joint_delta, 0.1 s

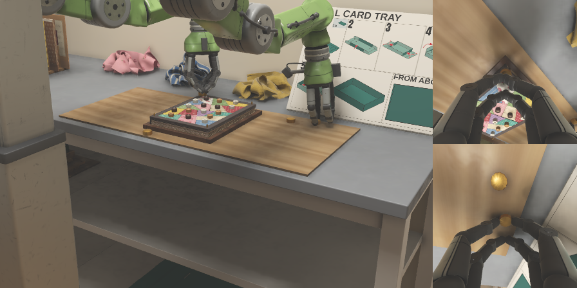R joints 2 43 6 45 135 111 126, 662 -258 24, 4 -15 -99, 97 26 0, 19, tips 18 -16 147, 18 19 146, -18 7 146, -18 -6 146. L joints -10 32 30 36 141 128 -79, 611 72 64, -10 -10 -99, 71 -71 0, 0, tips 18 1 145, 18 -9 146, -18 -5 147, -18 5 147. Torso joints 734. Base. Camera -603 -763 476, 78 51 -37, 55 -84 0

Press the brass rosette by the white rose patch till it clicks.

R500496502504499501499485t500504499i500496499m500498499r500502499 L501495510500496516490500t500511500i500498498m500495497r500505498 B500500500
